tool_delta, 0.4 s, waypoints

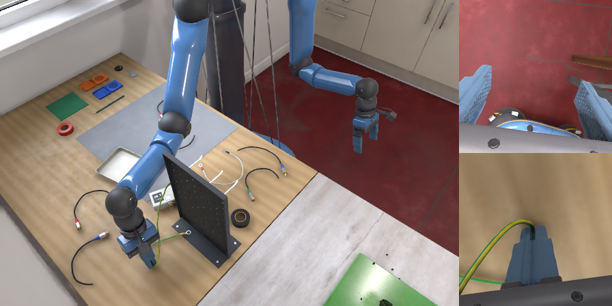R -252 920 393, 17 95 -28, -74 -7 -67, 3. L 486 971 871, 17 95 -26, -74 -5 -67, 94. Base. Camera 1700, -2 76 65, 100 3 0

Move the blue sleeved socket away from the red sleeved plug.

R500500500500500500537 L500500500 B500500500
